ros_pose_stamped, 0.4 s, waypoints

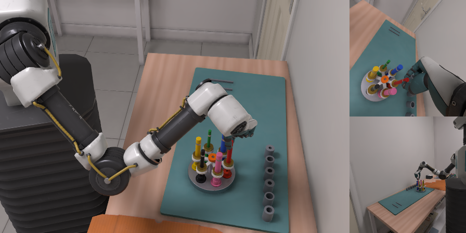R 510 -296 177, 1 1 -100, 64 77 1, 3, tips 16 32 124, 16 55 126, 7 45 63, -10 43 56, -22 42 51. Base. Camera 191 -969 970, 16 70 -69, 97 -23 0
pose: {position: {x: 0.5098, y: -0.2960, z: 0.1766}, orientation: {x: 0.339, y: 0.941, z: 0.005, w: 0.005}}
gripper: {position: 0.0027}
thumb: {thumb_x: 0.0157, thumb_y: 0.0320, thumb_z: 0.1242}
index: {index_x: 0.0161, index_y: 0.0548, index_z: 0.1259}
middle: {middle_x: 0.0068, middle_y: 0.0446, middle_z: 0.0630}
ring: {ring_x: -0.0097, ring_y: 0.0429, ring_z: 0.0564}
little: {little_x: -0.0216, little_y: 0.0419, little_z: 0.0512}
base: {forward: 0.0000, left: 0.0000, turn_left: 0.000}

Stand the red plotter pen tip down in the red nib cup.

pose: {position: {x: 0.5096, y: -0.2956, z: 0.1645}, orientation: {x: 0.339, y: 0.941, z: 0.004, w: 0.005}}
gripper: {position: 0.0000}
thumb: {thumb_x: 0.0157, thumb_y: 0.0451, thumb_z: 0.1202}
index: {index_x: 0.0181, index_y: 0.0424, index_z: 0.1212}
middle: {middle_x: 0.0068, middle_y: 0.0447, middle_z: 0.0629}
ring: {ring_x: -0.0100, ring_y: 0.0426, ring_z: 0.0569}
little: {little_x: -0.0213, little_y: 0.0419, little_z: 0.0511}
